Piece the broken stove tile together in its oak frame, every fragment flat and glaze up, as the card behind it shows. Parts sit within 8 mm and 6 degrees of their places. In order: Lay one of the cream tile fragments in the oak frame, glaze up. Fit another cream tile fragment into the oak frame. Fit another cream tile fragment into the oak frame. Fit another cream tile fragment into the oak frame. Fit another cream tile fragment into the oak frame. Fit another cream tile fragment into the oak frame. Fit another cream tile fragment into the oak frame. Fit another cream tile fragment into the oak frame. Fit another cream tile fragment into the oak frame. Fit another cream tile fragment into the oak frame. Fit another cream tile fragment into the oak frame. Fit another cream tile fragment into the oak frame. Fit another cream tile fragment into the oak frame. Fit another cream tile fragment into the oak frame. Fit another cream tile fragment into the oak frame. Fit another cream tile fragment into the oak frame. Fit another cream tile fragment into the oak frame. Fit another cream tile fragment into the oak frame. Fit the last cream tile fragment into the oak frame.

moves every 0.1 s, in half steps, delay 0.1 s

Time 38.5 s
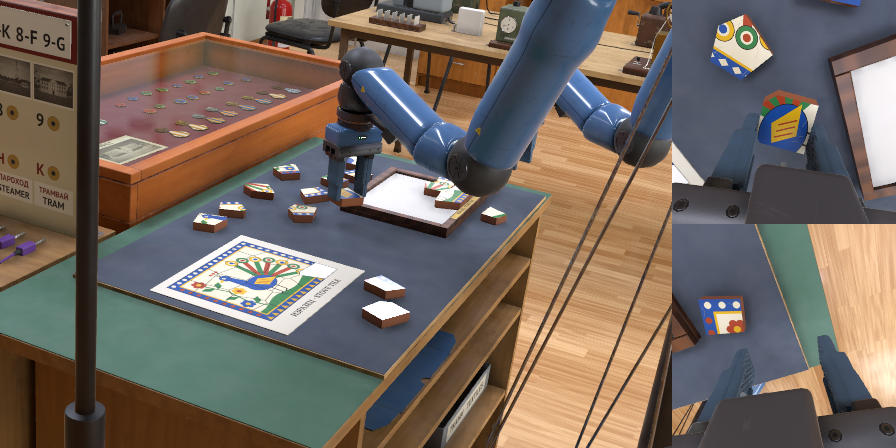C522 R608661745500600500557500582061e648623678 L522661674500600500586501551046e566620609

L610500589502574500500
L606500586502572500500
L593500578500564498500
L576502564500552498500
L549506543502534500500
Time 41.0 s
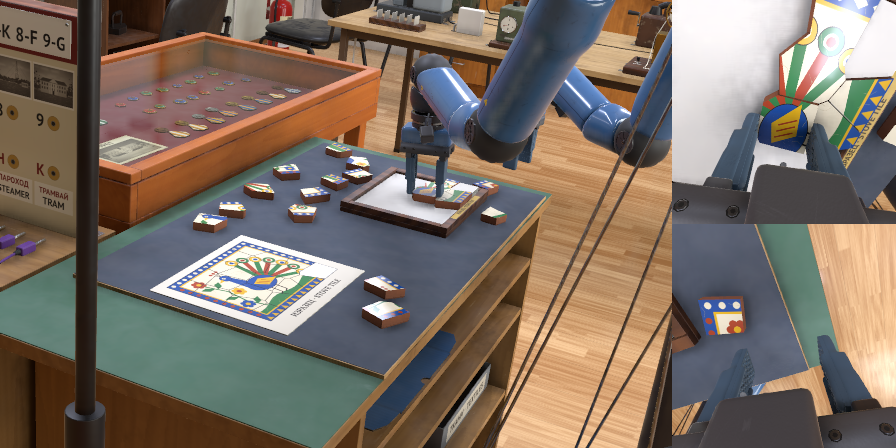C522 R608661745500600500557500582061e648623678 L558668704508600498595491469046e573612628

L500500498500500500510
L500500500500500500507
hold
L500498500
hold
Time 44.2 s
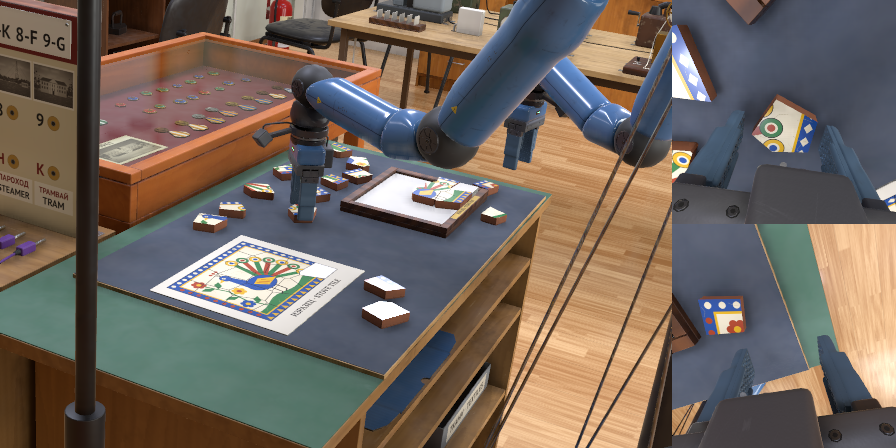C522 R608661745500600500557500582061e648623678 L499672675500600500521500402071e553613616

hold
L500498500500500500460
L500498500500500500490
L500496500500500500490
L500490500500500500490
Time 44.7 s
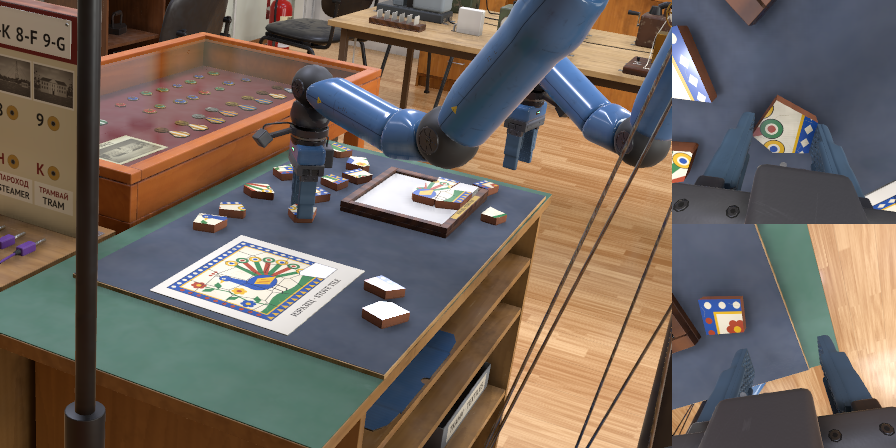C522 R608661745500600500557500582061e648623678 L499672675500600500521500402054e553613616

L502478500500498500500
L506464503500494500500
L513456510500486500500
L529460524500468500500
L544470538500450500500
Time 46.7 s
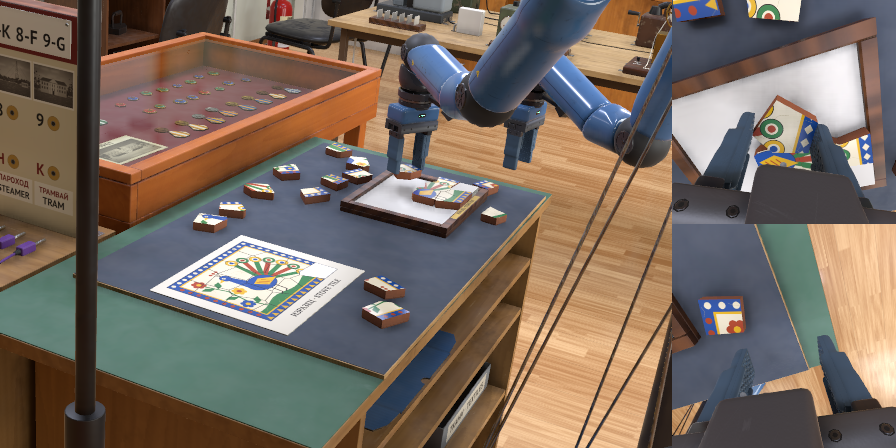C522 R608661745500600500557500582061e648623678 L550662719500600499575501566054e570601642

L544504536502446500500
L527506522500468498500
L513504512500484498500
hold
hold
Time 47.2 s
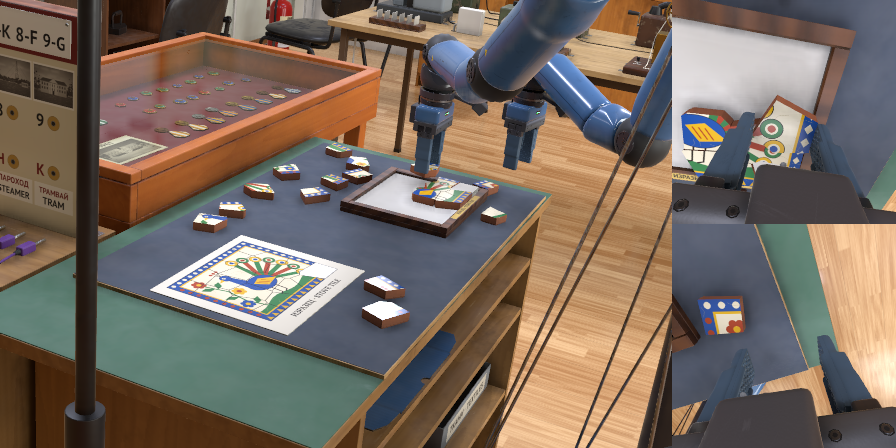C522 R608661745500600500557500582061e648623678 L560663728500600500542500591054e573593650

hold
L500502500
L500508500
L500510500
L500510500
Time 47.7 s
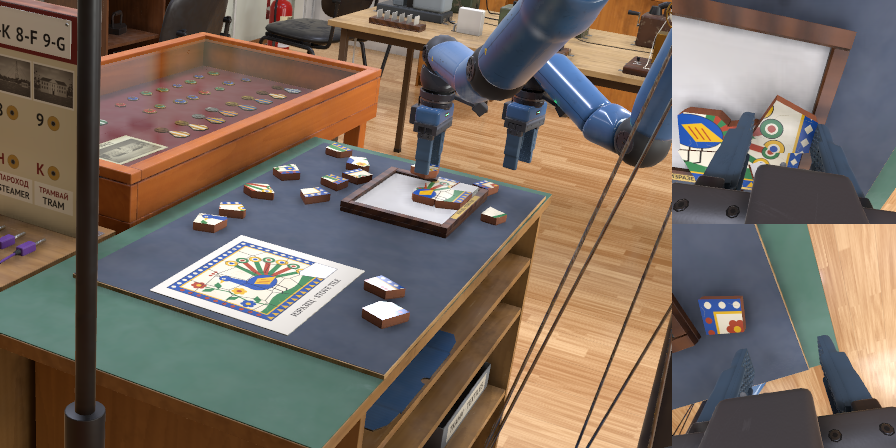C522 R608661745500600500557500582061e648623678 L560664728500600500542500591054e573593650

L500508500
L502508500
L502508500
L502506498
L502508498496500501500
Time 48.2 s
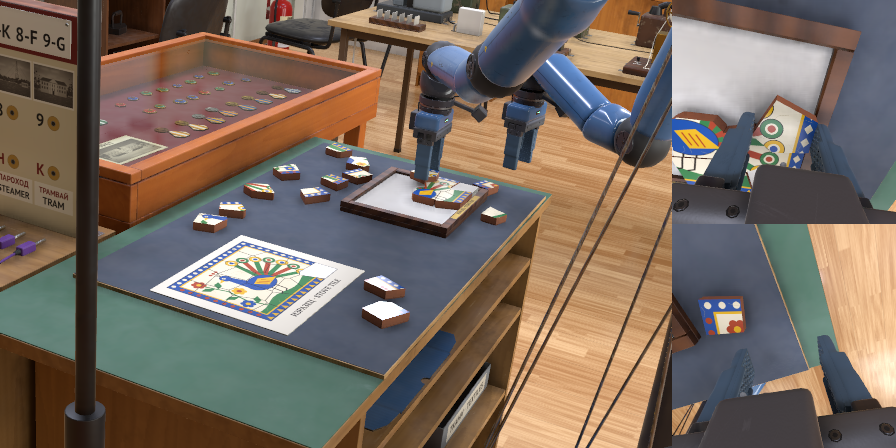C522 R608661745500600500557500582061e648623678 L560666728500600500542500591054e573592651

L502508502489500505500
L502506502489500507500
hold
L502500498498500502500
hold
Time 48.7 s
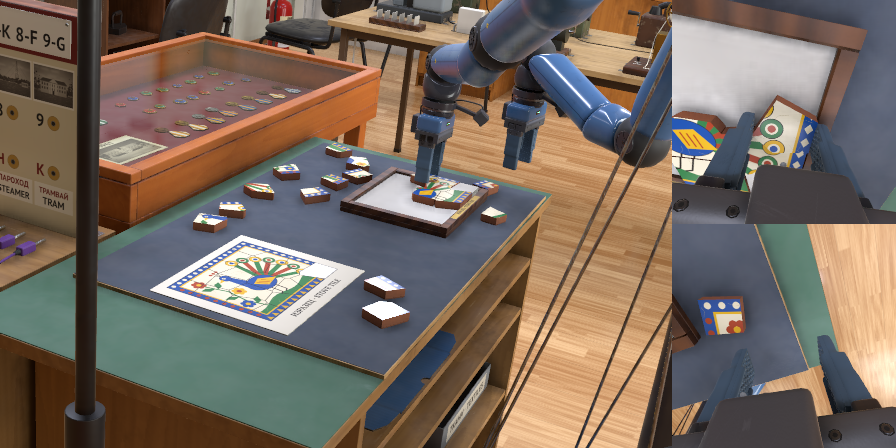C522 R608662745500600500557500582061e648623678 L561668728497600493542507591054e574582657

hold
hold
L500500500500500500510
L500500500500500500507
hold
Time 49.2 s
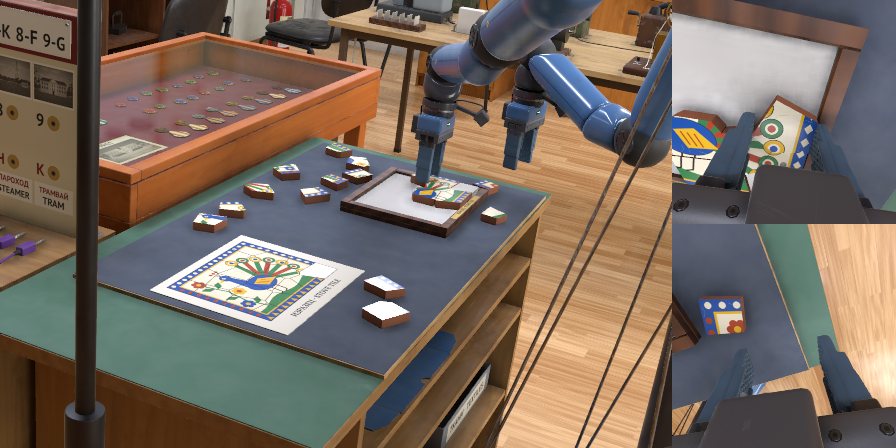C522 R608661745500600500557500582061e648623678 L561668728497600493542508591054e574581658

hold
hold
hold
L500494502502500498500
L500482502504500497500
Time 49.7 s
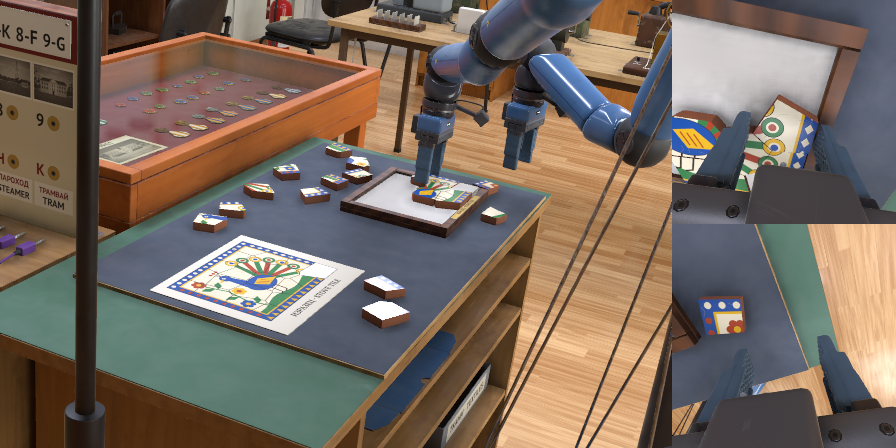C522 R608661745500600500557500582061e648623678 L561668728497600493542508591061e574581658

L500470500508500497500
L502464500511500495500
L502474500
L500488500502500498500
hold
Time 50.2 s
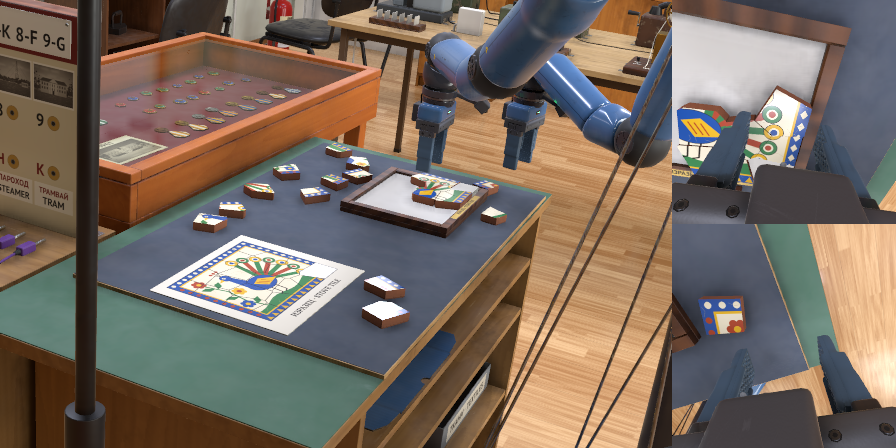C522 R608661745500600500557500582061e648623678 L561662728500600500542500591061e574592650

hold
hold
hold
hold
B500498506
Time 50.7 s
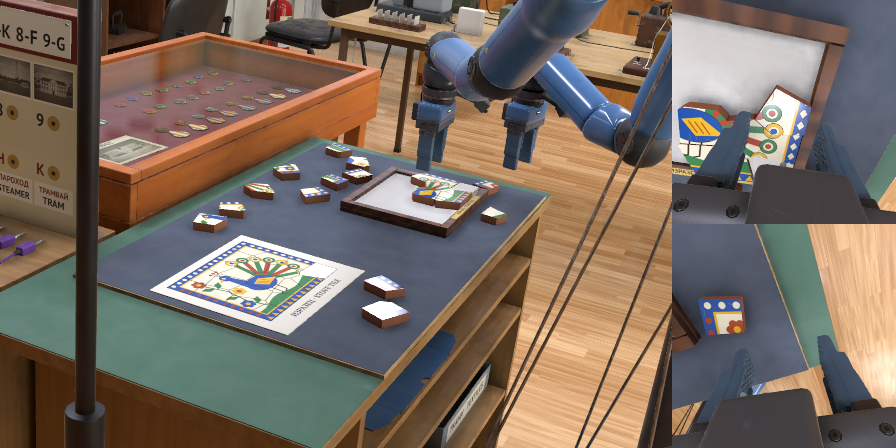C522 R608661745500600500557500582061e648623678 L561661728500600500542500591061e574592650

B499495515
B498492525
B497489534
B496486543
B496483551
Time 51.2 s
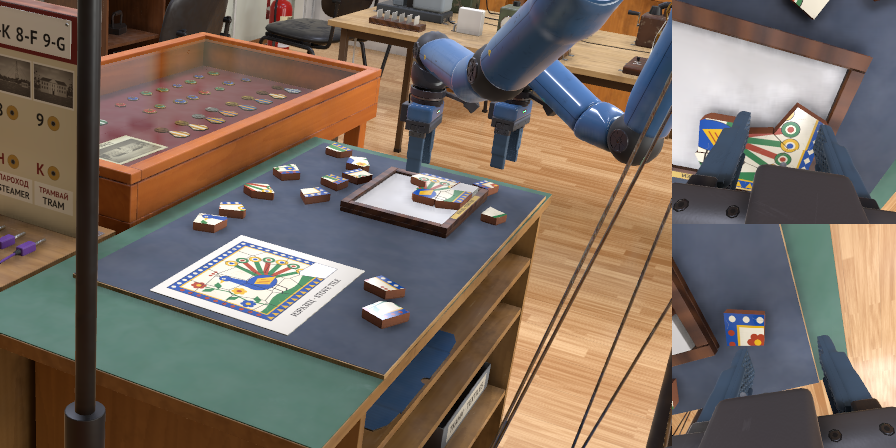C522 R600661744500600500549500587061e645623681 L554661723500600500534500594061e573592647

B496481558
B496480564
B495478569
R500500500 B495476574
B495475577
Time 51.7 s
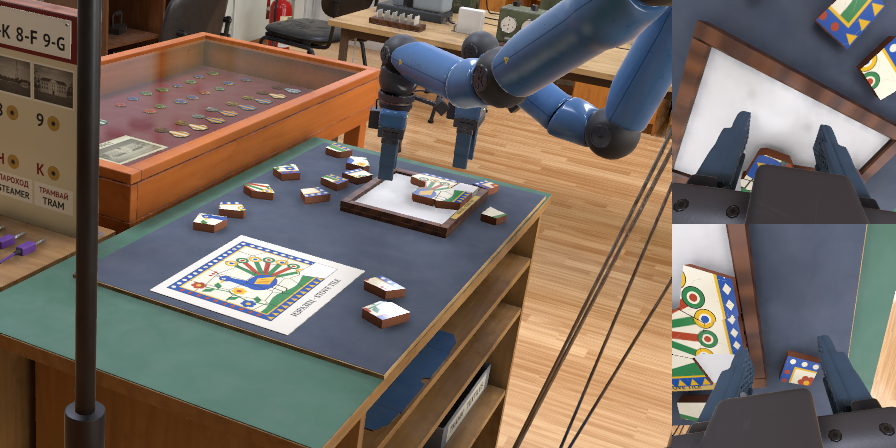C522 R577661738500600500527500596061e637623687 L537661707500600500510500599061e574592638

B495475579
B494474579
B494474580
B495475578
B496477574
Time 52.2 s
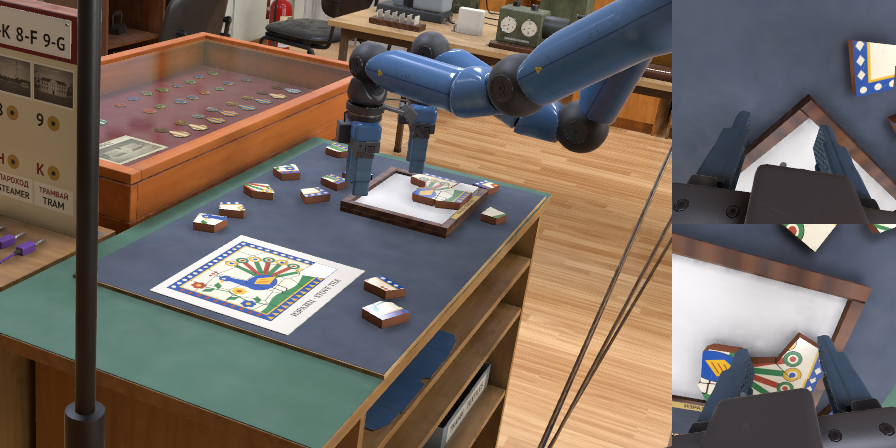C522 R551661722500600500497500600061e623623692 L522661681500600500480500598061e578592627

B495478569
B495479565
B496481559
B496484551
B496486543
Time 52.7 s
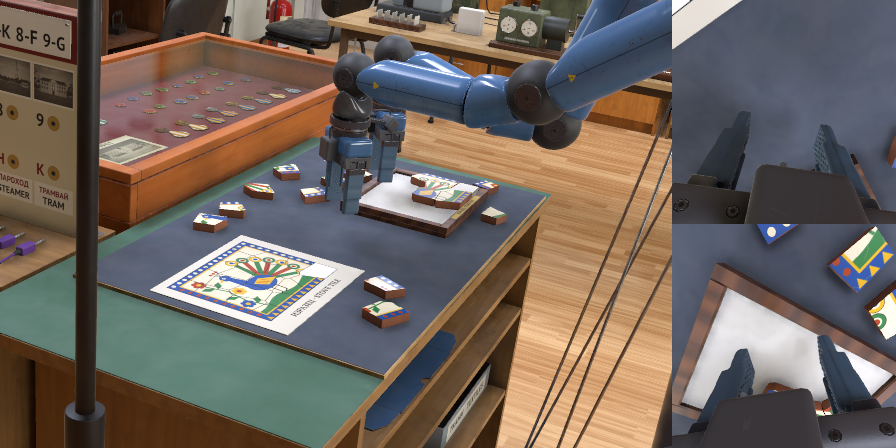C522 R534661704500600500472500596061e611623693 L516661657500600500456500590061e584592618

B497489535
B498492525
B499495515
B500498507
hold
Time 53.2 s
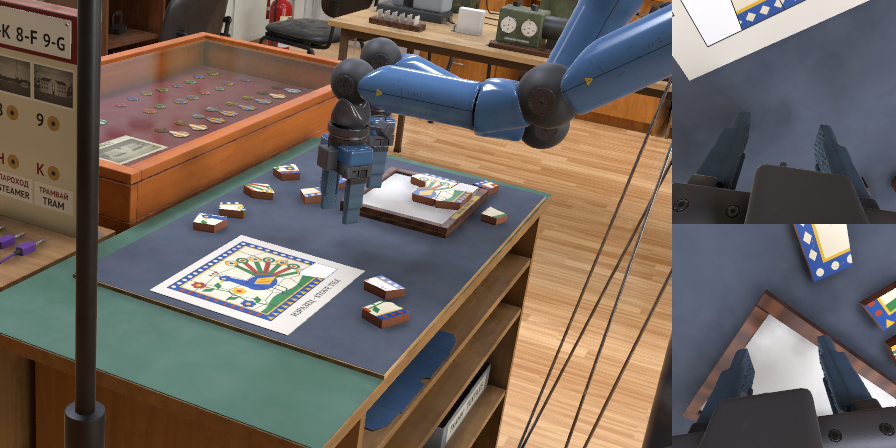C522 R528661696500600500462500593061e605623692 L516661647500600500447500585061e588592615

hold
hold
R494498501500502500500
R480500501500506500500
R453500504500512500500
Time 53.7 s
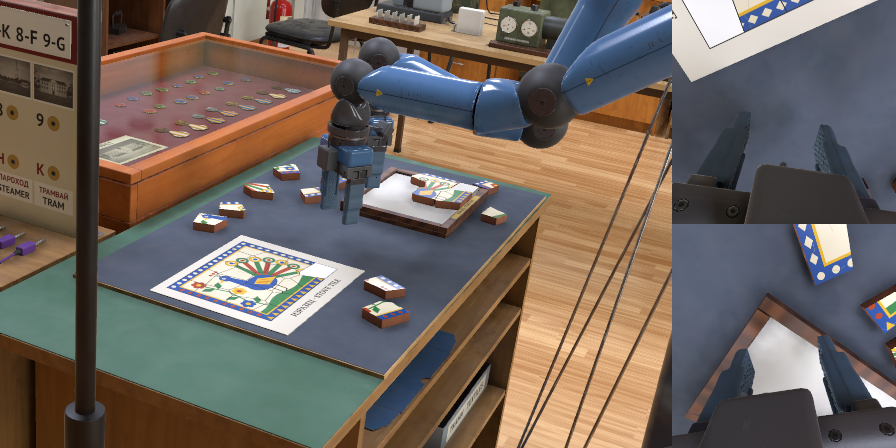C522 R527661696500600500463500593061e605623692 L516661647500600500447500585061e588592614

R427500507500520500500
R400498509500526500500
R386498510500530500500
R384498511500532502500
R386500512500530502500
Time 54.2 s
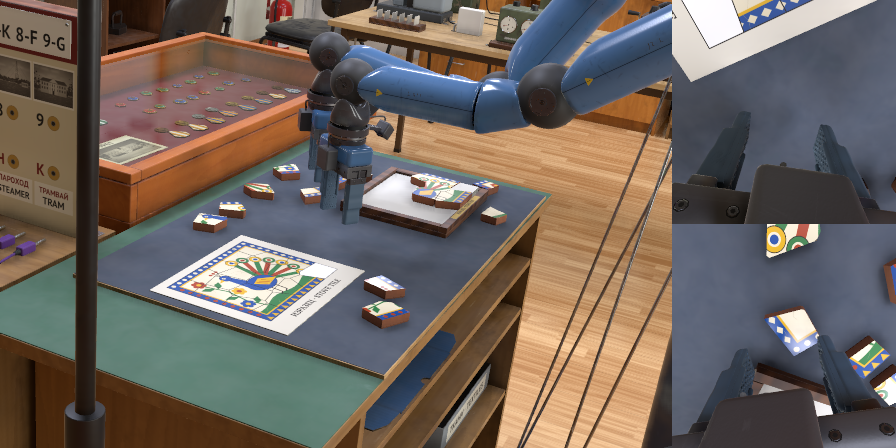C522 R502662698501600500485500599061e584615693 L515661647500600500447500585061e588592615

R404506510500526502500
R421514506500522502500
R443528505500516502500
R463542503500510502500
R484544502
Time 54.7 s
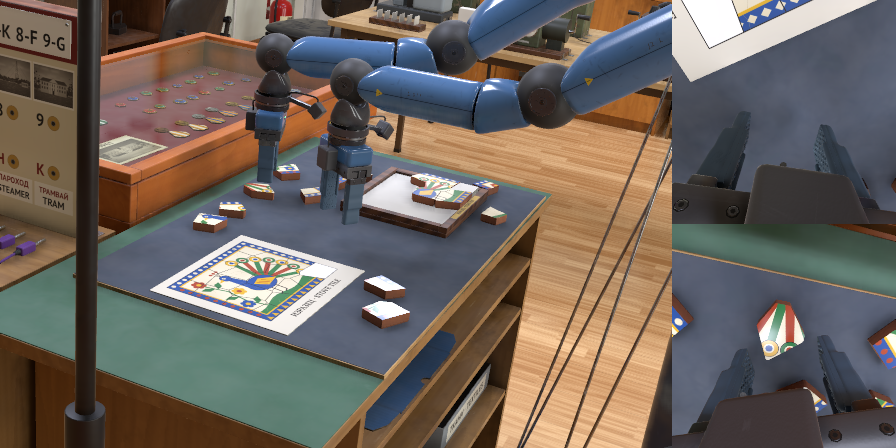C522 R480667700500600500506500600061e560594695 L515661647500600500447500585061e588592615

R496528499
R502514500
hold
hold
hold
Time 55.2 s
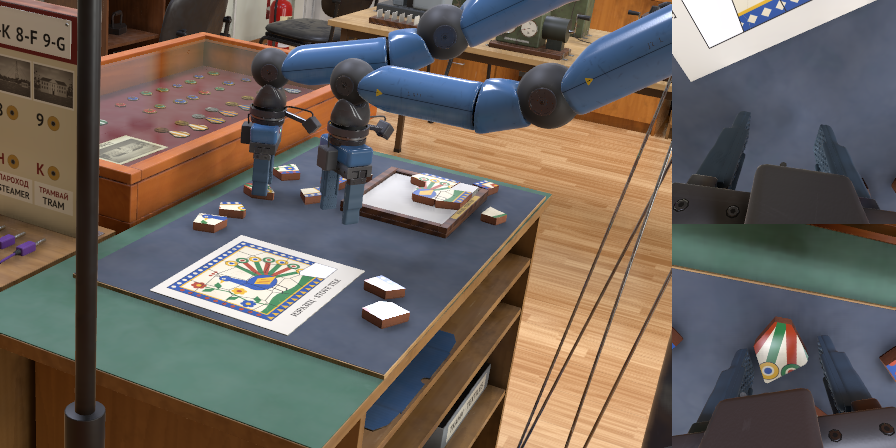C522 R479672700500600499507501600061e555588696 L516661647500600500447500585061e588592615

hold
hold
R498500498
hold
hold
hold
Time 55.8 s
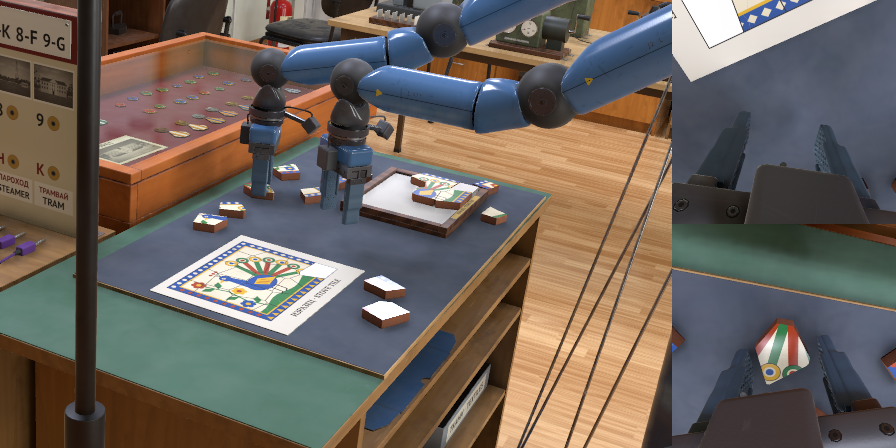C522 R479672700500600500506501600061e555587695 L515661647500600500447500585061e588592615

R500498500500500500460
R500498500500500500460
R500500500500500500460
R502500500
hold
R502500500500500500460
R500500500500500500490
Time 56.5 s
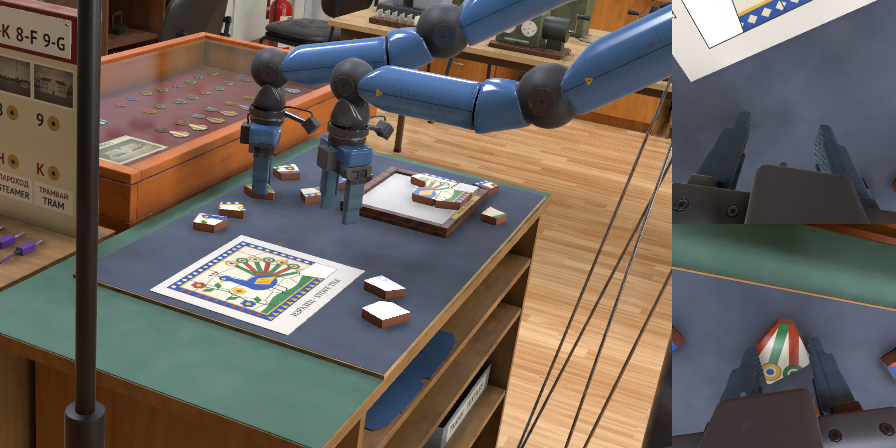C522 R479672700500600499506501600044e555587695 L515661647500600500447500585061e588592615

R500500500502500500490
R500498500502500500490
R500490500
R500480500
R506464501500494500500
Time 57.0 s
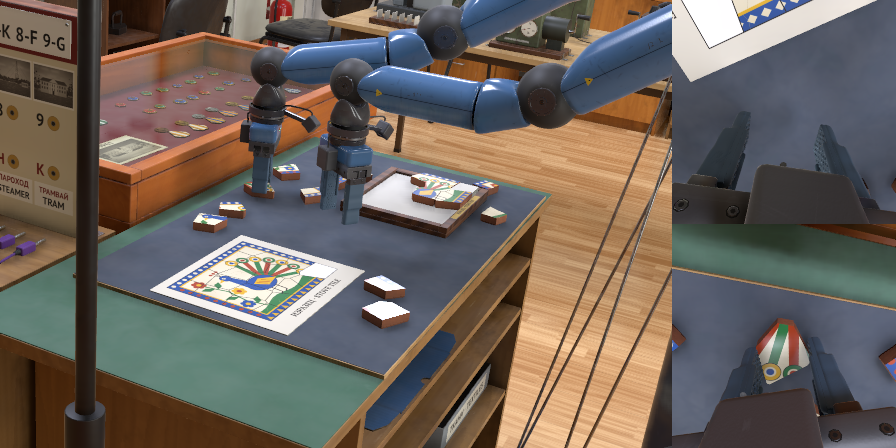C522 R479671700500600500506500600044e555588695 L515661647500600500447500585061e588592615

R518456504500484500500
R539460511500466500500
R559470516500448498500
R574484520500434498500
R584494523500424500500
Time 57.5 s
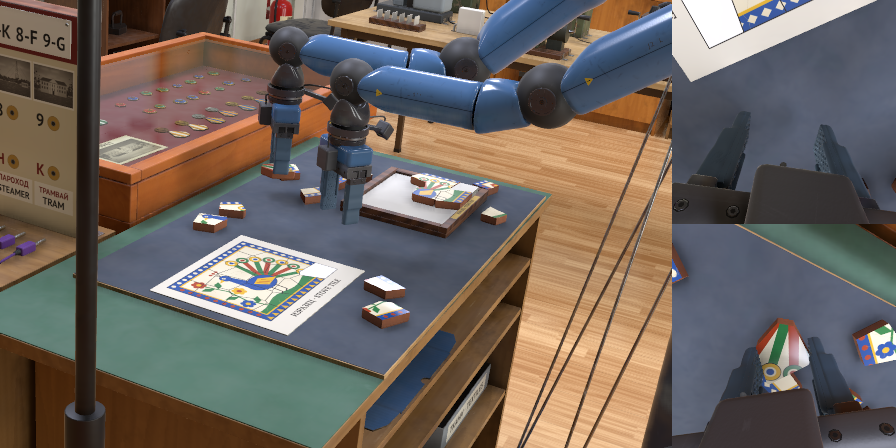C522 R488661702499600500476500597044e567601696 L515661647500600500447500585061e588592615

R588500525500420500500
R586502523500418498500
R586502523500418498500
R586500523500420498500
R586500523500420498500
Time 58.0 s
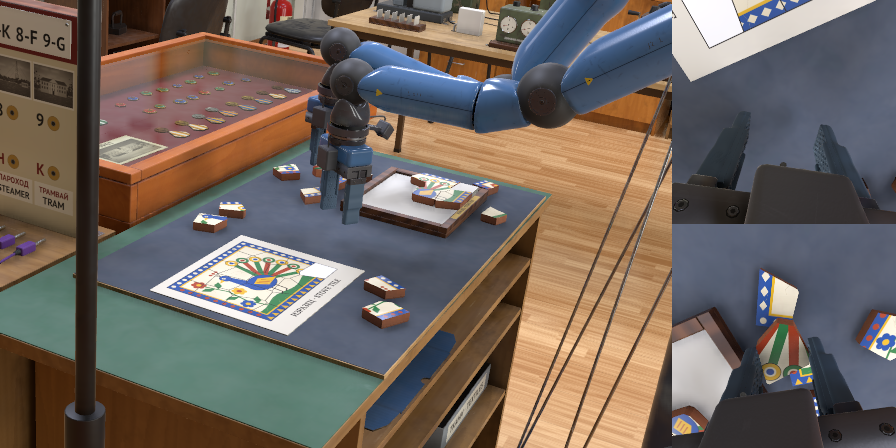C522 R512661709499600500415500553044e588616697 L515661647500600500447500585061e588592615

R586502525500420500500
R588502525500420500500
R586500523502418498500
R586500523502420498500
R584500523500422500500
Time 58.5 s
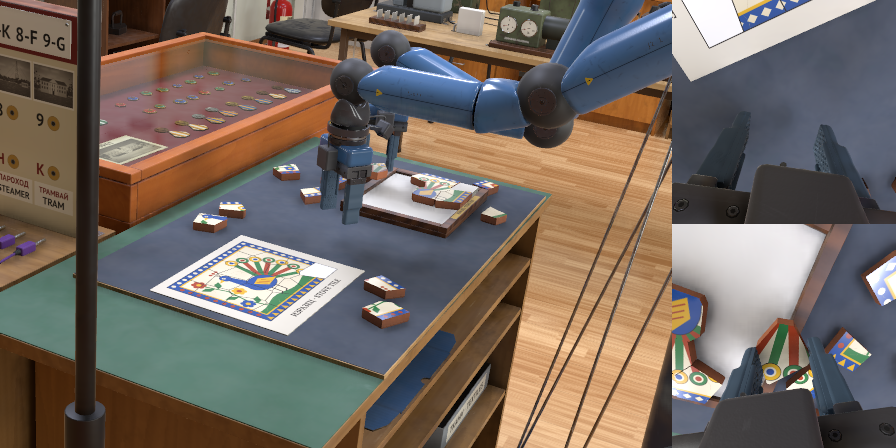C522 R536661715500600500402500480044e608624696 L516661647500600500447500585061e588592615

R574502520500430500500
R560506516500442498500
R539506511500462498500
R517506506500480500500
R506504503
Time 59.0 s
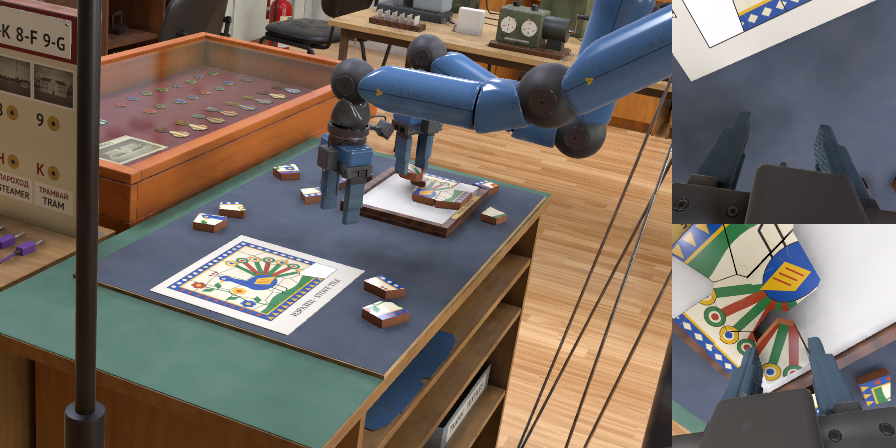C522 R552662720500600500425500434044e623627693 L516661647500600500447500585061e588592615

hold
hold
hold
R500504500
R498508500
R498510500
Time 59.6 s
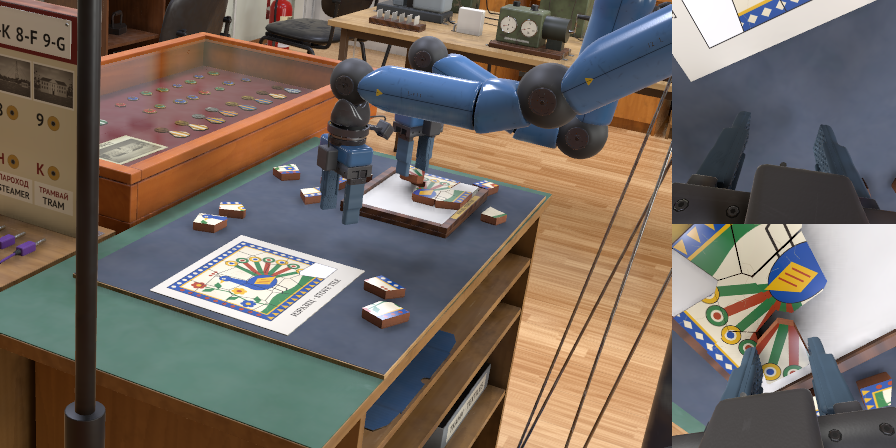C522 R552664720500600500426500433044e624627693 L516661647500600500447500585061e588592615

R500510500
R502508498
R504508499
R504508499
R504506499502500500500
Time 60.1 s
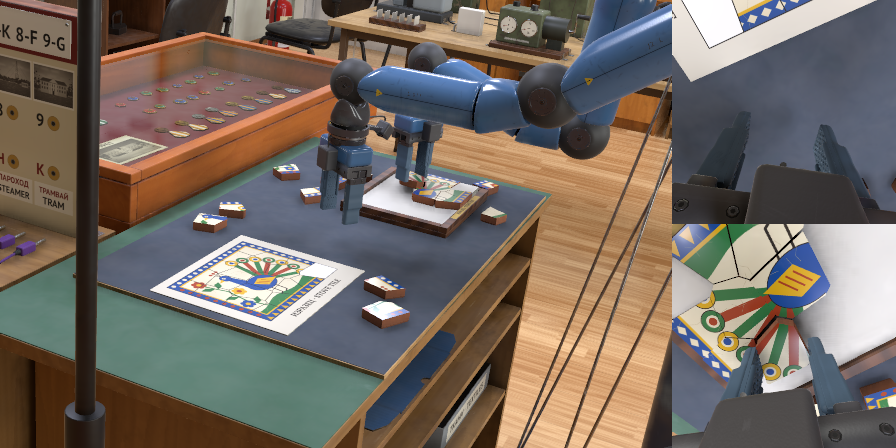C522 R552666720500600500426500433044e625627693 L515661647500600500447500585061e588592615

R502506498507500495500
R498508498509500489500
R498504498509500489500
R500500500
hold
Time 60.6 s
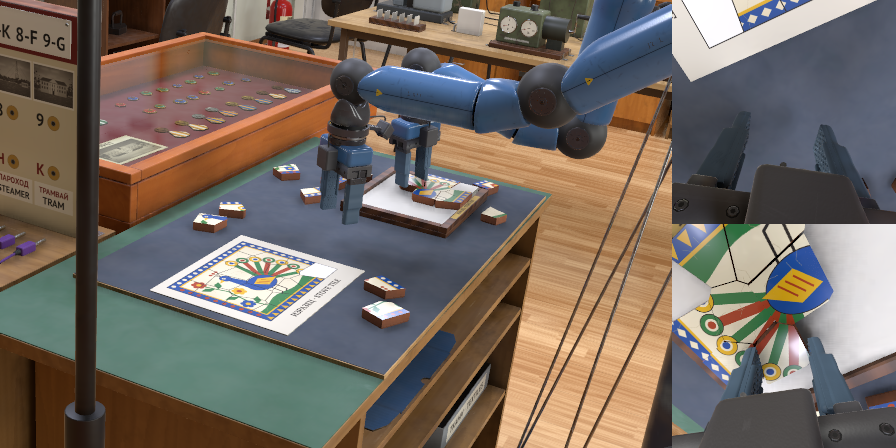C522 R552668719506600506426509433044e623627693 L515661647500600500447500585061e588592615

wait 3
R500500500
hold
R502500500
hold
hold
